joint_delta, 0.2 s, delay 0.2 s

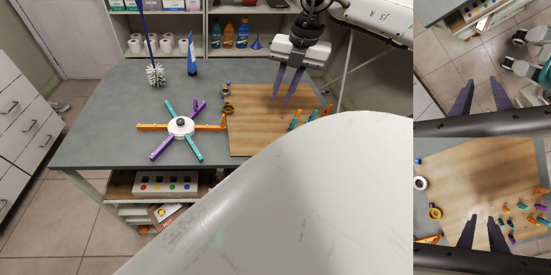R joints 87 101 -79 110 -87 97 -103, 309 -521 100, 0 0 -100, -93 -38 0, 27. L joints 101 48 -78 120 107 -103 14, 359 180 177, 0 0 -100, -88 -48 0, 40. Torso joints 368. Base. Head -42 50. Camera 127 -52 452, 47 -43 -77, -67 -74 0

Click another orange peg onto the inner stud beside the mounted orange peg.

R503605446498486454377500 L498500498500497502499500 T502 B500500500 E501500
